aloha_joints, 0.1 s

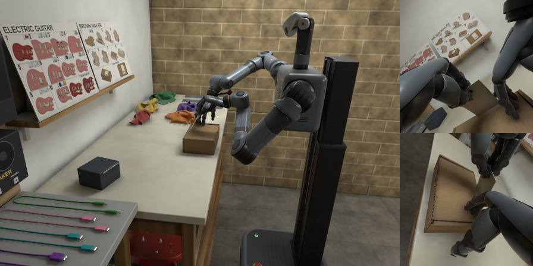R joints 53 95 -65 134 91 -38 -9, 469 -199 933, 0 -3 -100, 51 86 -3, 83, tips 17 -3 123, 28 97 125, 6 97 124, -17 97 121. L joints 38 13 -70 112 -37 -94 75, 495 -98 1014, 65 -1 -76, -76 1 -65, 0, tips 17 -38 123, 24 -51 124, 6 -50 125, -13 -47 120. Torso joints 644. Base. Camera 292 1338 1465, 13 -92 -37, -99 -15 2
[0.657, 0.226, -1.225, 1.957, -0.649, -1.640, 1.310, 0.00, 0.017, -0.038, 0.123, 0.024, -0.051, 0.124, 0.006, -0.050, 0.125, -0.013, -0.047, 0.120, 0.922, 1.655, -1.135, 2.344, 1.589, -0.657, -0.154, 0.87, 0.017, -0.003, 0.123, 0.028, 0.097, 0.125, 0.006, 0.097, 0.124, -0.017, 0.097, 0.121, 0.644, 0.000, 0.000, 0.000]

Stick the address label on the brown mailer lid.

[0.648, 0.224, -1.268, 1.987, -0.671, -1.686, 1.321, 0.00, 0.019, -0.051, 0.119, 0.023, -0.044, 0.122, 0.006, -0.045, 0.123, -0.013, -0.048, 0.120, 0.926, 1.639, -1.139, 2.333, 1.589, -0.679, -0.152, 0.88, 0.017, -0.004, 0.124, 0.028, 0.097, 0.125, 0.006, 0.099, 0.125, -0.017, 0.097, 0.121, 0.643, 0.000, 0.000, 0.000]
